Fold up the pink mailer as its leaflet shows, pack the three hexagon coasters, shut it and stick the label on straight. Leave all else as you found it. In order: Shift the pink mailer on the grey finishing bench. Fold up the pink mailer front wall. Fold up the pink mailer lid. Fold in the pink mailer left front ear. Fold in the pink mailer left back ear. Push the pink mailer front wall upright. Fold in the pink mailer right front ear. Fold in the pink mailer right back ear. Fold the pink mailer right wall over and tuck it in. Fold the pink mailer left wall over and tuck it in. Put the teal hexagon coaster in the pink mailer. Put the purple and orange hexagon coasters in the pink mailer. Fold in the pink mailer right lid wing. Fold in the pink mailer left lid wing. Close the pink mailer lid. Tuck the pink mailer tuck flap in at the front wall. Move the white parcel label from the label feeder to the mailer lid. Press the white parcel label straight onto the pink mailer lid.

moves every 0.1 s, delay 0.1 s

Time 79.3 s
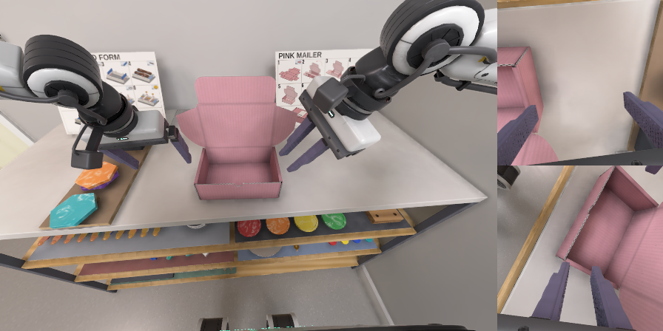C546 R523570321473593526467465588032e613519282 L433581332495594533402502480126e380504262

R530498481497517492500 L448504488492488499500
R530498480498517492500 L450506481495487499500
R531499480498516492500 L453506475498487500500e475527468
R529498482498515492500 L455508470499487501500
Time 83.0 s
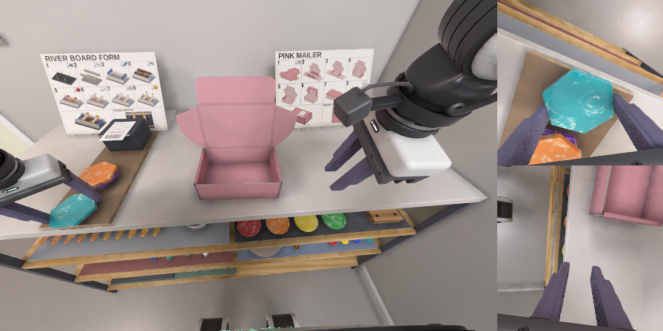C546 R542569309498596528495472596032e616513276 L383599307485597519421500438093e361537226

L518467507500505500500
L531476518500509500500
L538485526500511500500
L542491529500512500500
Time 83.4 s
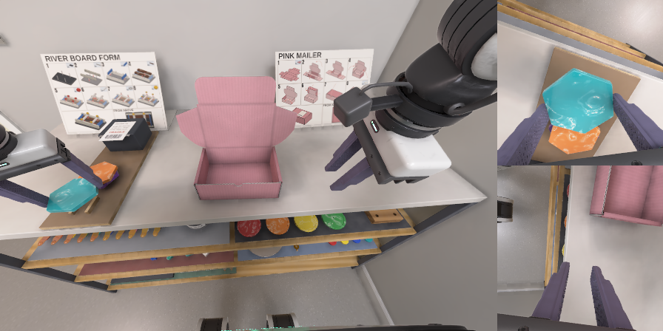C546 R542569309498596528495472596032e616513276 L392586312487597521416500446093e361531232

L543493529500512500500
L544493529501512500500
L544494528501512499500
L545494526500511499500e523481536
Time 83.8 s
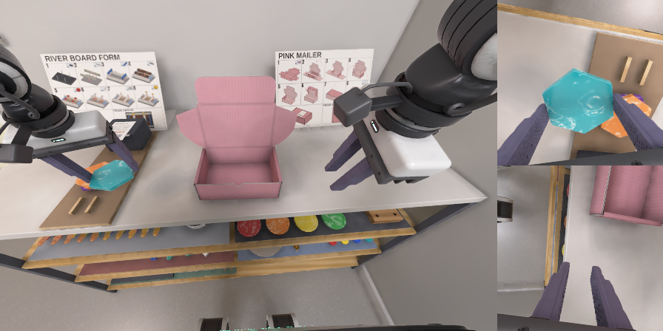C546 R542569309498596528495472596032e616513276 L414583326491597523406500465093e370518255

L547495523500510500500e526482535
L548496519501509500500e527485532
L550497515501508499500e528488529
L550498512501507499500
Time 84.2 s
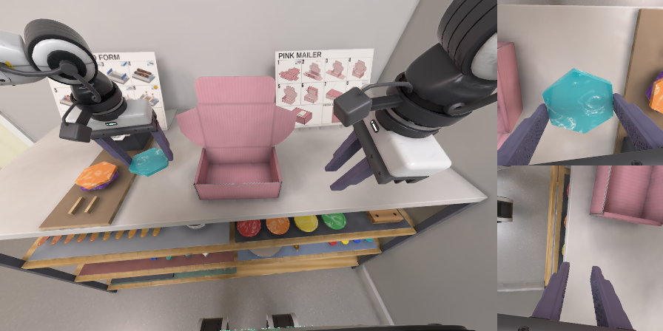C546 R542569309498596528495472596032e616513276 L435581335495597524402500478093e383510270

L551499507500506500500
L552500505500505500500
L552501504501505499500
L552501504501505499500e536494521
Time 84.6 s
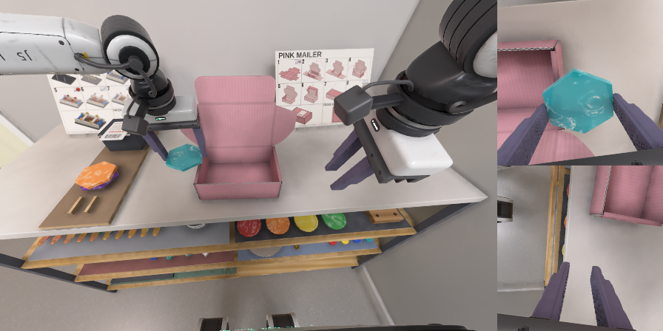C546 R542569309498596528495472596032e616513276 L458581338496597524401500486093e397508282

L551501503500504500500e539494520
L551500503500504500500e540497518
L552501504500505499500e541500516
L548501503500505499500
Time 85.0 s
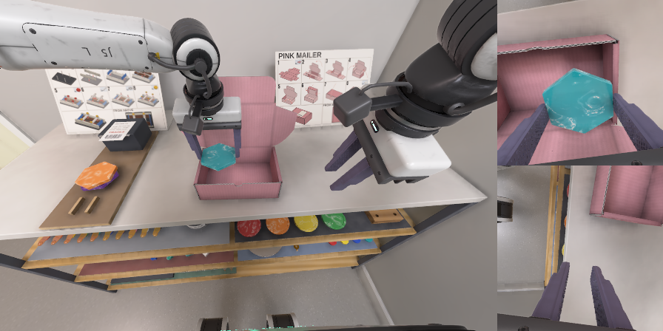C546 R542569309498596528495472596032e616513276 L481582340498597524400500493093e416506291

L529500502
L509500501
hold
hold
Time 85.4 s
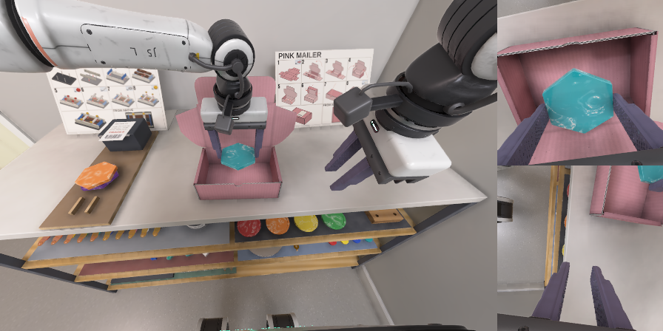C546 R542569309498596528495472596032e616513276 L489582341499597524400500495093e422507293

L500520501
L500541502
L499547501
L499541500
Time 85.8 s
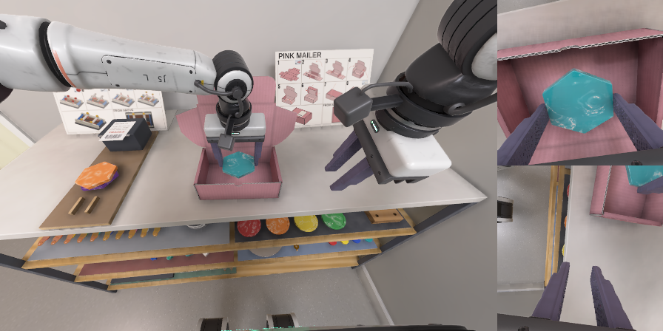C546 R542569309498596528495472596032e616513276 L489596341499597524400500495093e423513296

L500530500
L500518500
L500508500
hold
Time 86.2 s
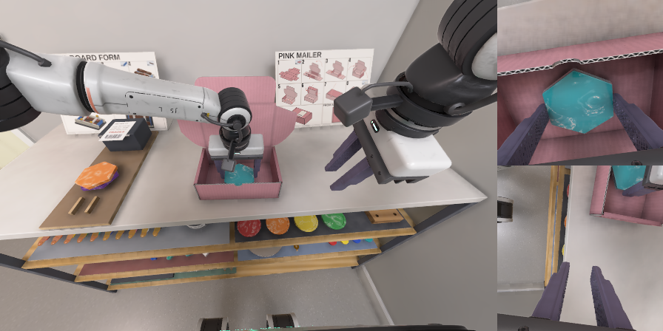C546 R542569309498596528495472596032e616513276 L489605341499597524400500495093e423518297

hold
hold
hold
L500500499
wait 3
L500500500500500500533
hold
hold
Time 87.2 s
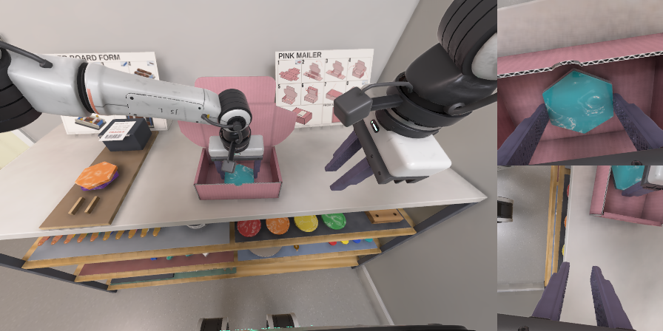C546 R542569309498596528495472596032e616513276 L489606341499597524400500495093e423518297

hold
hold
hold
L500488498e499491497
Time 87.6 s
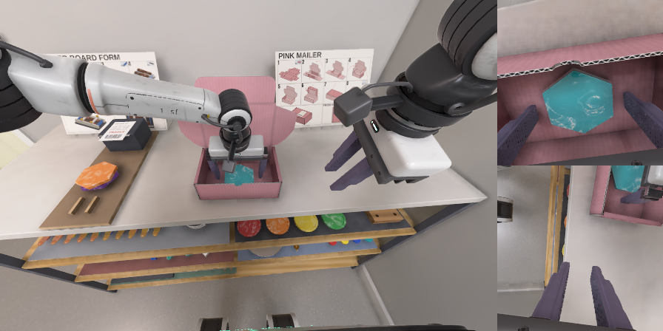C546 R542569309498596528495472596032e616513276 L489606341499597524400500495126e423518297

L499467496e496480493
L497452495e492474489
L494448495
L483459495
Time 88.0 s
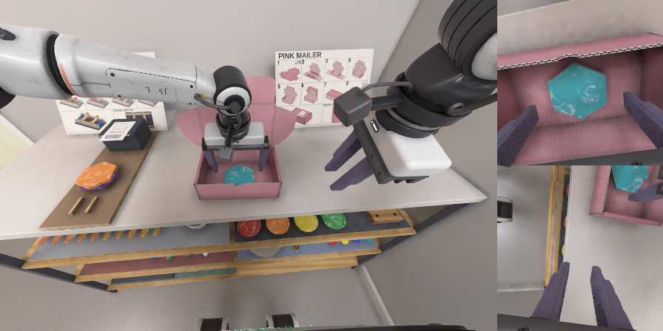C546 R542569309498596528495472596032e616514276 L488590339499597525400500495126e420508293

L465478497
L452493498500499500500
L447499498
L447500498
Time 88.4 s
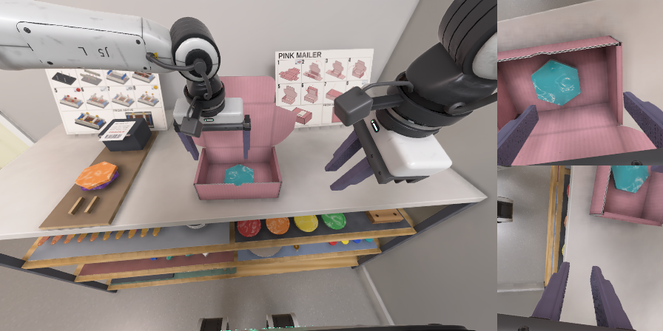C546 R542569309498596528495472596032e616513276 L472581338499597525400501495126e403507286

L448499498e461504477
L448500498499499501500e465503475
L448500499500498501500
L447500498
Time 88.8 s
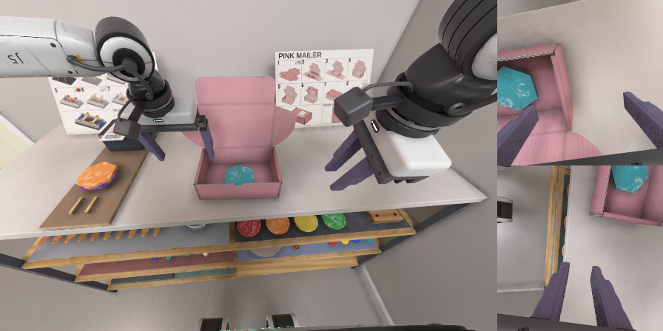C546 R542569309498596528495472596032e616514276 L448581337499597525400501494126e387510274

L447500498500499500500
L447502497499498500500
L448503497
L448503497500498501500e480511473
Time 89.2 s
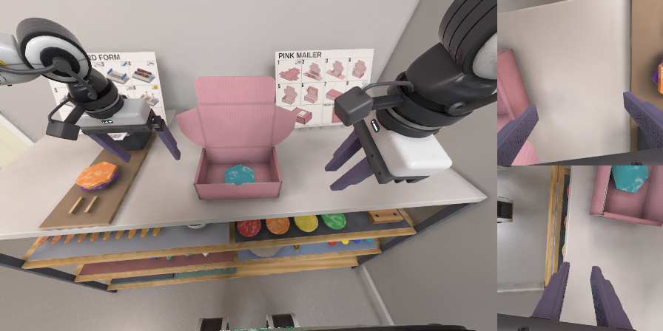C546 R542569309498596528495472596032e616513276 L425581335499597524400501492126e374516261

L448504497500497501500e483510474
L448504496500497501500e484513474
L448505496500497501500e486514475
L448505496500497500500e489513478
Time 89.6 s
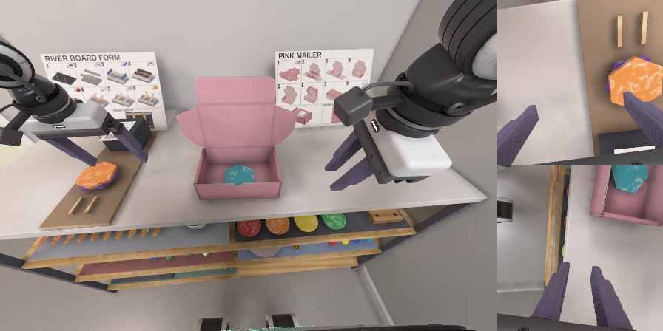C546 R542569309498596528495472596032e616514276 L401583333498597525401501488126e367522249

L448505496500497500500
L460504496500498501500
L482502498
hold
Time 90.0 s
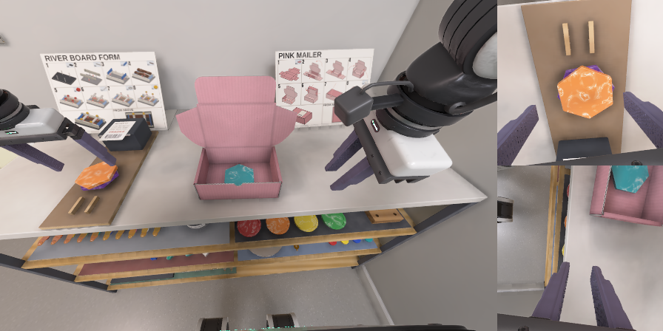C546 R542569309498596528495472596032e616513276 L382585331497597524401501485126e364526243

L501500501
hold
hold
hold
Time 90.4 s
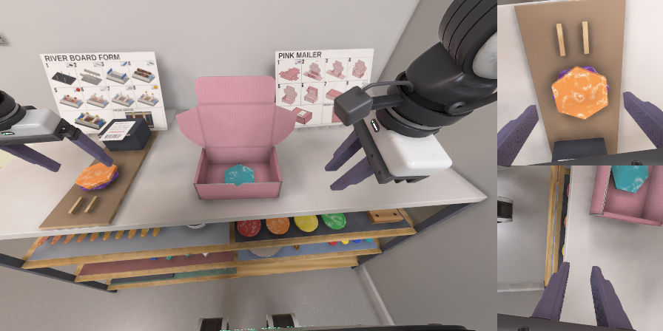C546 R542569309498596528495472596032e616513276 L382585331496597524401500485126e364526243

hold
hold
L499512503
L498524506
L498526506
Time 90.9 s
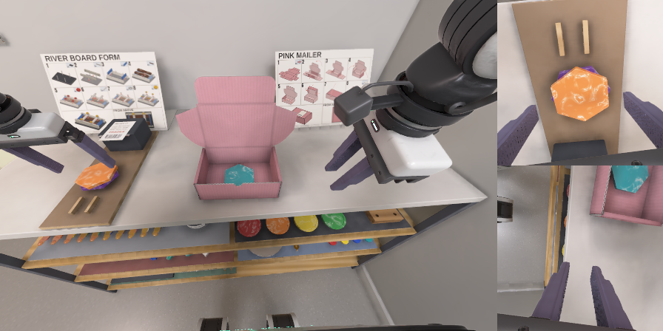C546 R542569309498596528495472596032e616513276 L382590333496597524401500485126e364527244

L499522505
L499519505
L499517504
L500511503
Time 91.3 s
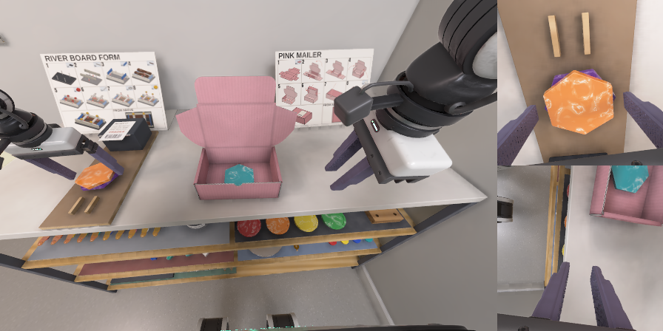C546 R542569309498596528495472596032e616513276 L381599335496597524401500485126e364529246

hold
L500499500
hold
hold
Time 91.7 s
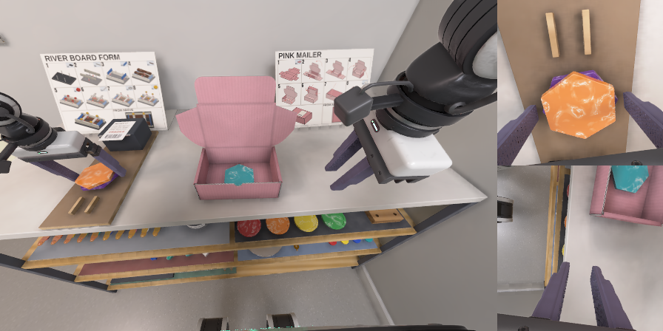C546 R542569309498596528495472596032e616513276 L381600335496597524401500485126e364529246

hold
L500500500500500500460
L500500500500500500460
L500500500500500500460
hold
L500500500500500500461
hold
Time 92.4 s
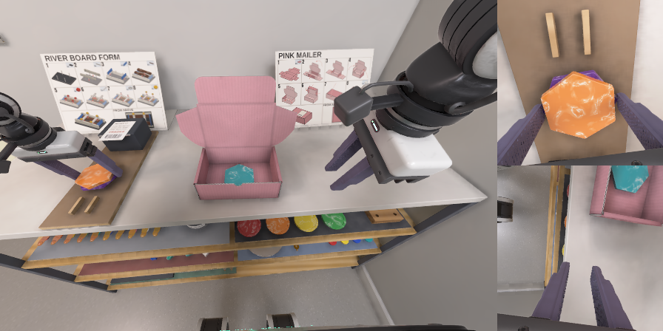C546 R542569309498596528495472596032e616513276 L381600335496597524401500485106e364529246

L501490499
L502471496
L514463495e501488498
L532470497500501500500e505484507
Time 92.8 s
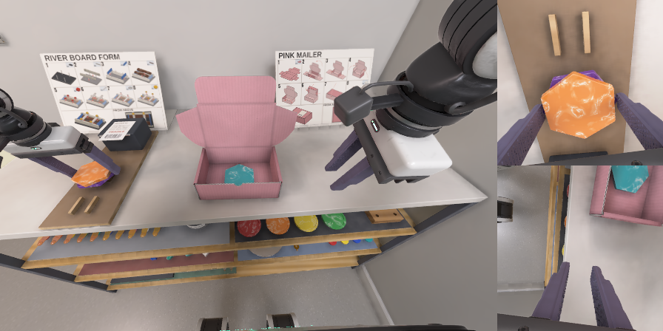C546 R542569309498596528495472596032e616513276 L383592334497597525401500485106e365527245

L545480500500502500500
L551488502499503500500
L554491503500503500500
L555492503500503499500
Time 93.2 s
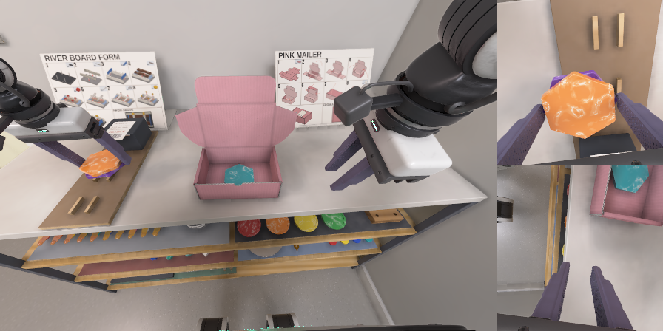C546 R542569309498596528495472596032e616513276 L403584335497597524401500488106e369520254

L554493503500503499500e518484526
L554494503e521483527
L554495502500502500500e524485528
L554497503e527486528
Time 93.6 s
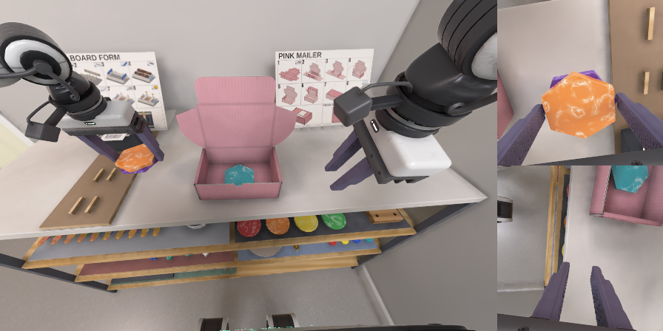C546 R542569309498596528495472596032e616513276 L427582336498597524400500491106e378513267

L554498504500502499500e530487528
L554499503e533490528
L554500503e536491527
L554501504e538493525
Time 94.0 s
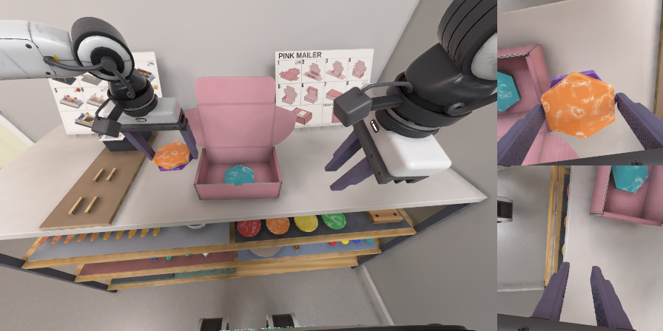C546 R542569309498596528495472596032e616513276 L451581338498597524400500493106e394508280

L554501504501501499500e540494523
L554500503
R500500500 L554500503500502500500
L554501504
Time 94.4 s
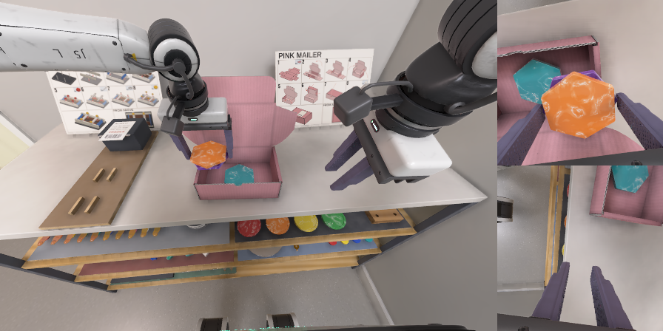C546 R542569309498596528495472596032e616513276 L472582339499597525400500494106e408506287

L542500503
L519499501
hold
hold
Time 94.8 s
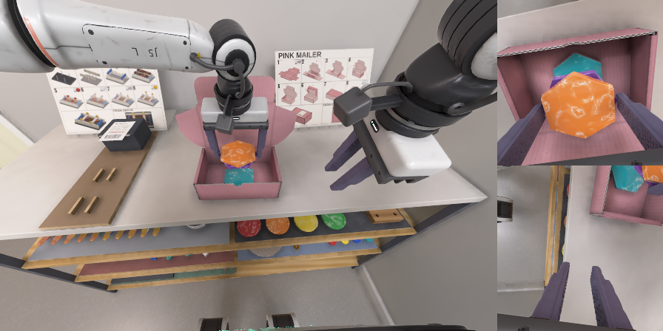C546 R542569309498596528495472596032e616513276 L489582341499597524400500495106e422507293

hold
hold
L500519501
L500537501e502514506
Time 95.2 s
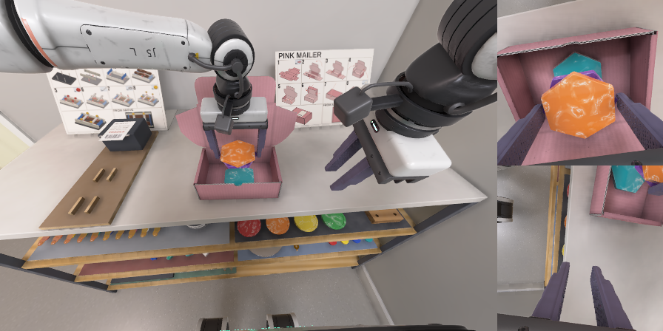C546 R542569309498596528495472596032e616513276 L489583341499597525400500495106e422509294

L500542501e502515506
L500536500
L500526499
L500516500
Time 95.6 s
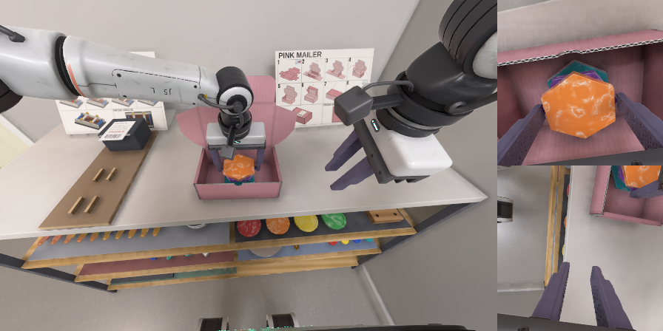C546 R542569309498596528495472596032e616513276 L489600341499597524400500495106e424515296

L500507500
hold
hold
R500500500500500500528 L500500500500500500520
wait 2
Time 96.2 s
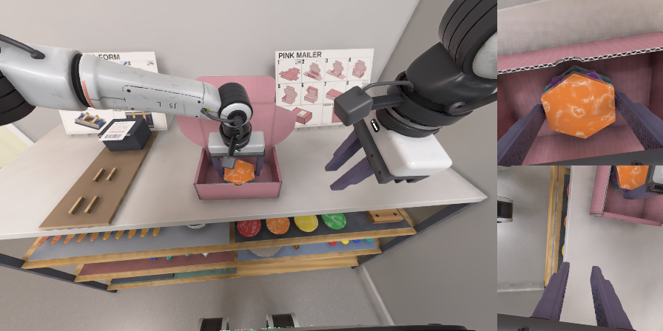C546 R542569309498596528495472596032e616513276 L489603341499597524400500495106e424516297

hold
hold
hold
hold
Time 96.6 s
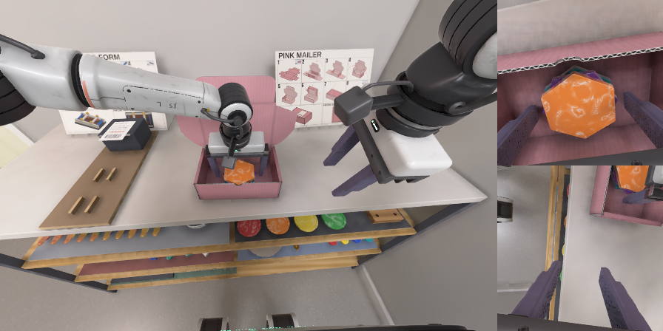C546 R542569309498596528495472596060e616513276 L489603341499597524400500495126e424516297

hold
L499488499
L498466496
R495496509498500500500 L496451494500498500500
R487488525494500500500 L492450493500495499500
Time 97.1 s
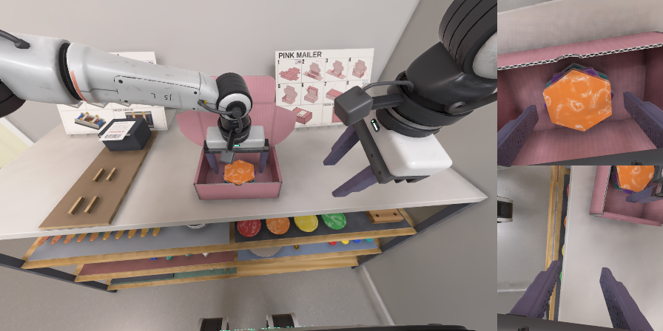C546 R541569310498596527495473596060e615513278 L489593340499597525400500495126e421510294

R481484537492500500500 L488460495499491499500
R479482540491500499500e466487526 L483473497497485498500e492485491
R479482540492500499500 L481482498497482498500
R479482540492501500500 L480485498497482498500
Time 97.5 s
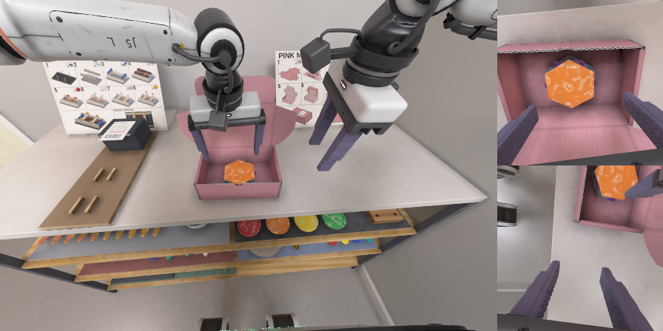C546 R533562325499599514495486599060e600508289 L483577338497598522403502477126e417503290

R481483541492501500500 L480486497497482498500
R484482543493500500500 L480486497497481498500
R489483542495500500500 L481486498498482498500
R495486541497500499500 L482487498498484499500
